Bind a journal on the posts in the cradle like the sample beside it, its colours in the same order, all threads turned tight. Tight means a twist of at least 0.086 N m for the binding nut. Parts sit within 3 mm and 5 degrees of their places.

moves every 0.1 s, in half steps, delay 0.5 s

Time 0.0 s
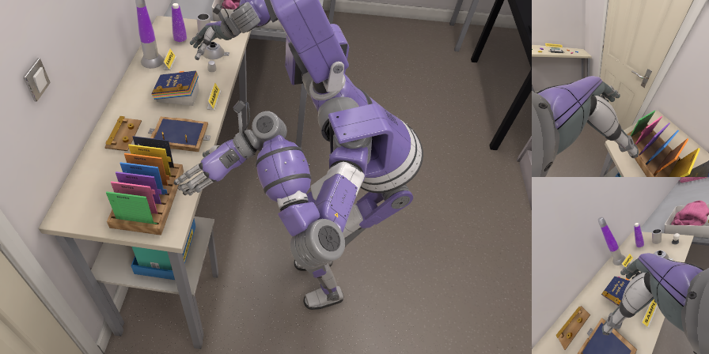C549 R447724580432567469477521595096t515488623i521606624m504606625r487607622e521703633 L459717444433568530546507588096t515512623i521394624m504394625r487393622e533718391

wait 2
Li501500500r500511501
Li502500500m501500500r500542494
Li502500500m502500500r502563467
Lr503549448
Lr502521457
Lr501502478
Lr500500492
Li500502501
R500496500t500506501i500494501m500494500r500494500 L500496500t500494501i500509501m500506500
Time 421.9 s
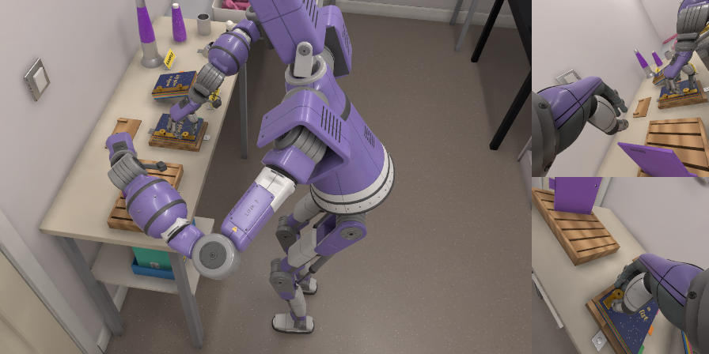C549 R438772531500600501415500447025t515527624i524566625m506567625r490540565e501704602 L410736472482589542536546419013t515467624i524439625m507439625r490460566e478719383

R497500499500412500500e471548472
R501500497500402500500t500501500i500499500m500498500
R501500497499392498500t500504500i500496500m500496500
R499498498500388500500m500496500
R499500498500420500500t500504500i500496500m500496500
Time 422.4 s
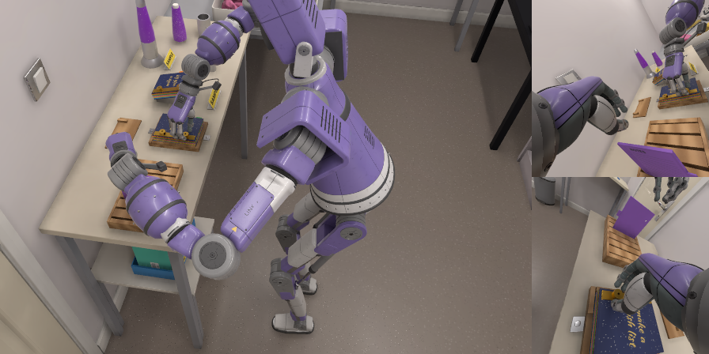C549 R438772531499600501458500409025t515527624i524566625m506567625r490540566e497700600 L410736472481589542536546419013t515467624i524439625m507439625r490460566e478719383

Rt500499500i500496500m500496500
Ri500496500m500496500
Ri499500500m500495500
R500500500500504500500i499499500m500501500
R500500500500542500500t500506499i499497499m500498499
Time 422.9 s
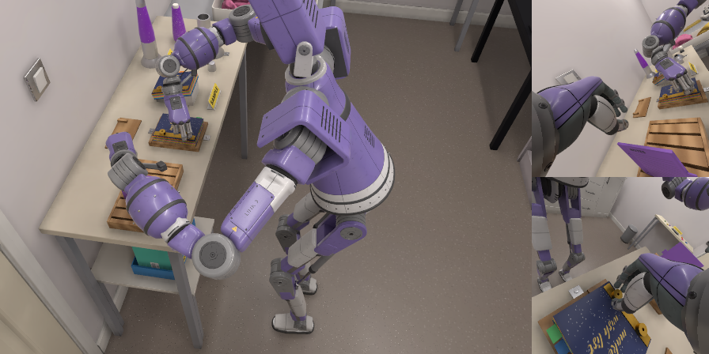C549 R438772530499600499549499413018t515530624i524562625m506562625r490540566e483708588 L409736472482589542536546419013t515467624i524439625m507439625r490460566e478719383

R501502502500588500500t501511498i499494499m500496498r500500497e559490556
R501502504500610500500t501509498i499496499m500497499
R501500502500608500500t502508498i499495498m500497498r500500497
R503502501500600500500t502509498i499494498m500496498r500500497
R503500501498590501500t503510497i499493498m500495498
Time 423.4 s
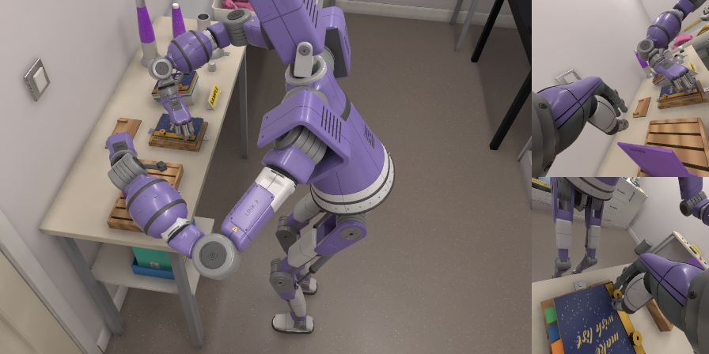C549 R438772530499600499548500412017t515529624i524561626m506559625r490540566e485708589 L409736472482589542536546419013t515467624i524439625m507439625r490460566e478719383

R504500499498584501500t503512497m499494498r500500497e536506519
R504500499498580501500i499492497r500501497e530528509
R502500499498582501500
R501500497500584500500r500501498
R501500497501594502500
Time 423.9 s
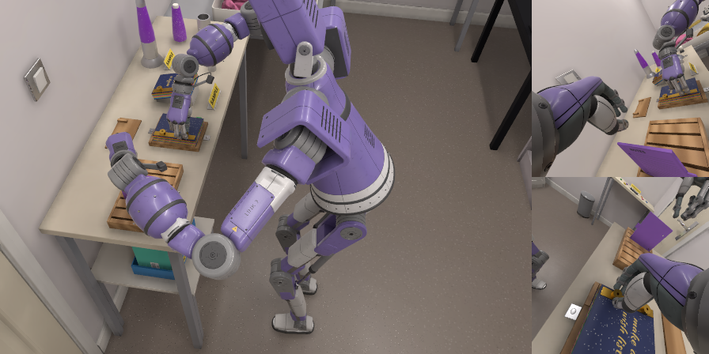C549 R438772531500600501459501409013t514531624i523560625m506559625r490540561e500704601 L409736472482589542536546419013t515467624i524439625m507439625r490460566e478719383

R501500497501608502500r500501498
R501500497499620503500e451562445
R499500496499622503500
R499500496501612502500
R499500498502604499500e444552416
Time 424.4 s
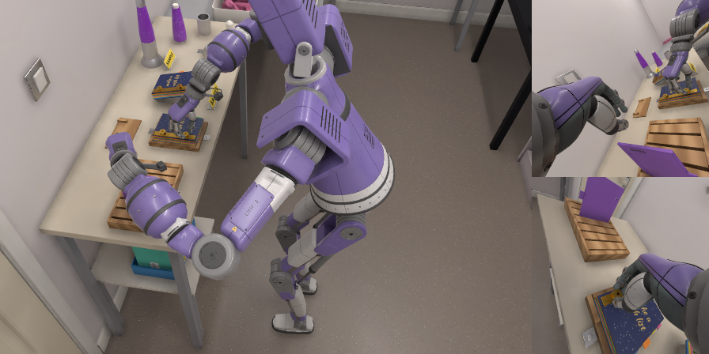C549 R438772531501600500408501460012t514532624i524560625m505558625r490541558e503713601 L409736472482589542536546419013t515467624i524439625m507439625r490460566e478719383

R499500496500588500500t503509498i499495499m500497499r500501500e443514433
R499500496500556500500t501503500i500499500m500499500r500501500e453486461
R499498498503526501500t500499500i500501500m500501500r500499500e471478484
R499500498t500499500i500501500r500499500
R499500498500492500500t501498500i500502500m500502500
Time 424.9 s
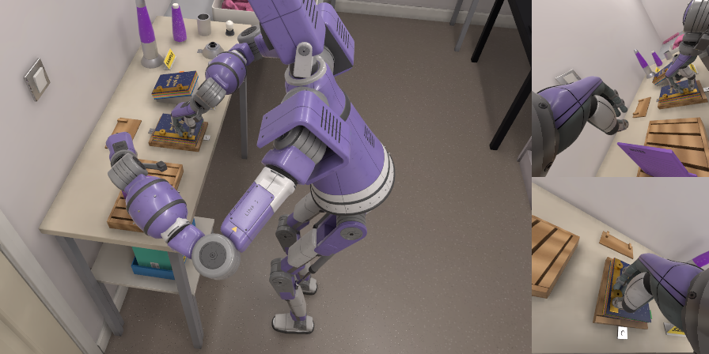C549 R438772531499600499418500557012t514531624i524559625m505558625r490542556e491728583 L410736472481589542536546419013t515467624i524439625m507439625r490460566e478719383

R497500499500448500500t501498500i500503500m500502500
R498500501500404500500t501496500i500504500m500504500e540452575
R503500501502382499500t500498499m500503499
R503500501500376500500t500499500i500502500m500504500r500499502
R502500499500378500500i500501500r500499505e566440570
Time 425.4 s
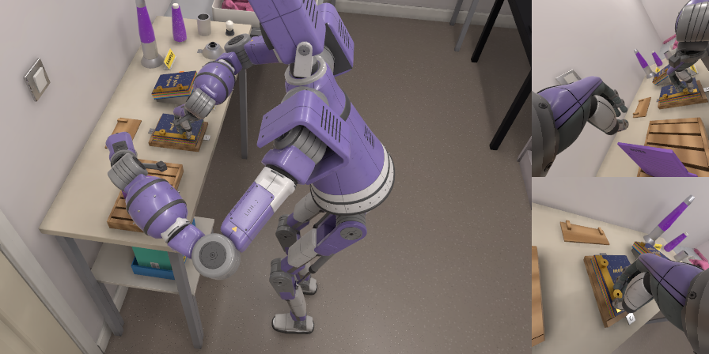C549 R438772531499600500442500582016t513530624i524561625m505560625r490542556e484725579 L409736472481589542536546419013t515467624i524439625m507439625r490460566e478719383

R500498500500382500500t501500500i500501500m501502500r500500507
R501498502498396501500r500499506e529438535
R499498503498410501500r500499505
R499498503498420501500
R498498501497426499500
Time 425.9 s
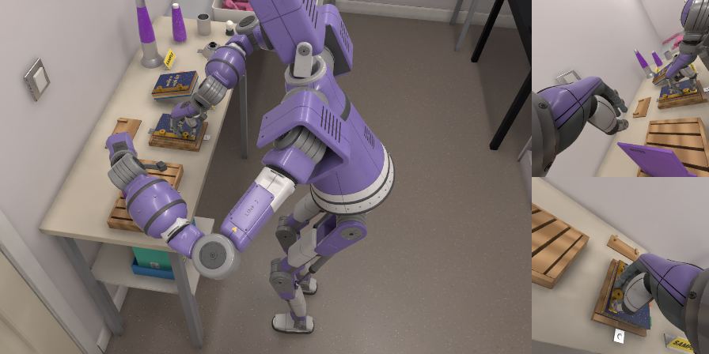C549 R438772531500600500400500507024t514526624i524565625m505565625r490541557e498712598 L410736472481589542536546419013t515467624i524439625m507439625r490460566e478719383

R498500501500430500500
R498500501500430500500
R498500501500424500500e479528482
R499498498500412500500e473554471
R501500497500400500500t500502500i500496500m500498500
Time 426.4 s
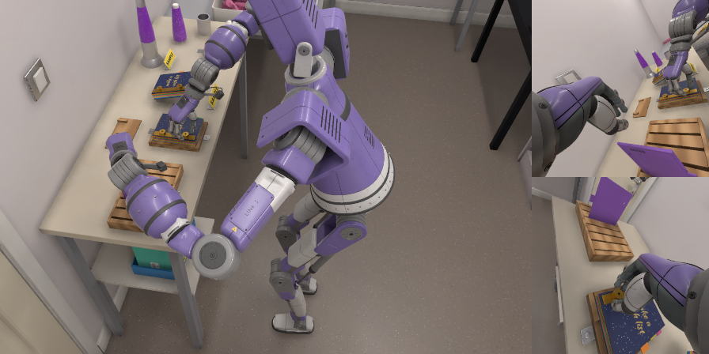C549 R438772531500600500430500429025t515527624i524566625m506566625r490540565e500700602 L410736472482589542536546419013t515467624i524439625m507439625r490460566e478719383

R501500497500388500500t500504500i500495500m500496500
R499498498500394500500i500495500
R500498500500432500500t500504500i500494500m500496500
R500500500502474499500t500499500i500494500m500496500
R501502502502496499500i499499499m500496500
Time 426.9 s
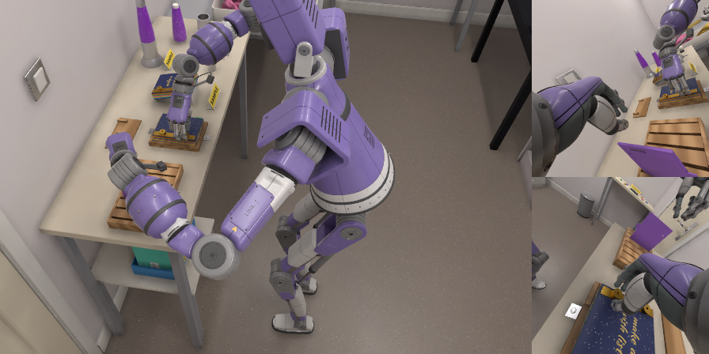C549 R438772531499600500503500400024t515527624i524565625m506566625r490540566e492706596 L410736472481589542536546419013t515467624i524439625m507439625r490460566e478719383

Ri499500499m500496500
Rt500502500i499496499m499500500
R500500500500512500500t501508499i499493499m500498499r500500499
R501500502500552500500t501512497i499491498m500496498r500500497e533492535
R499502503500594500500t501514496i499491497m500494497
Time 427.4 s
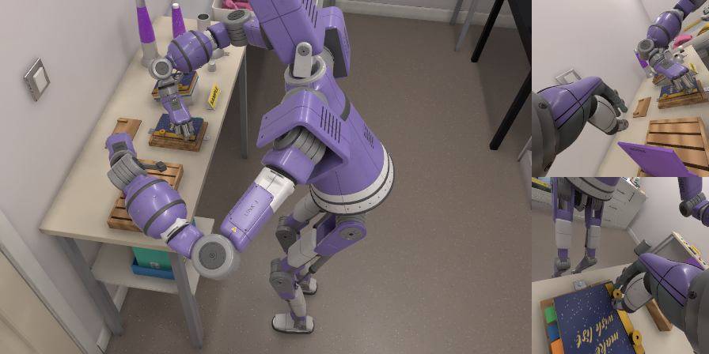C549 R438772530499600499551500414016t515529624i525559626m506560625r490540566e483708587 L409736472481589542536546419013t515467624i524439625m507439625r490460566e478719383

R499500503500610500500t502514496i498491497r500500497
R501500502500610500500r500500497e566480551
R501500502500600500500
R500500500498586501500t504512497r500500497
R502502499498582501500e535516516
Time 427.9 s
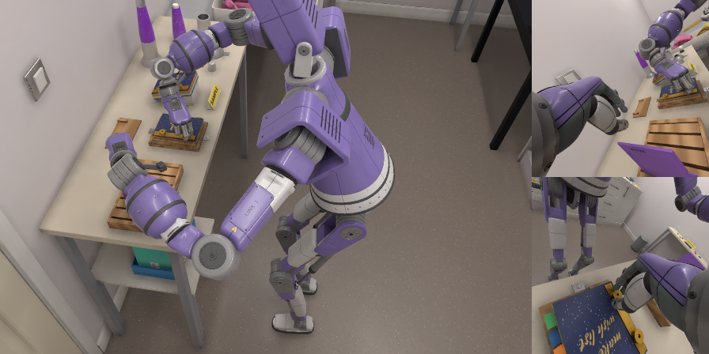C549 R438772531500600500529500404013t514531624i524558626m506560625r490540564e489707593 L409736472482589542536546419013t515467624i524439625m507439625r490460566e478719383

R502502499498580501500r500501497
R502500499500582500500
R500500500501584502500
R499500498501596502500r500501499
R499500498500612500500
